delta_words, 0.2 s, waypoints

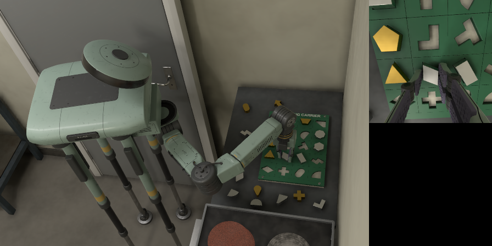R 122 1542 1039, 0 100 0, 95 0 -31, 29. Base. Camera 1578, -15 76 63, 98 19 0

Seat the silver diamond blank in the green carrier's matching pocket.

R right 0 tipaway 0 open 4 B500500500
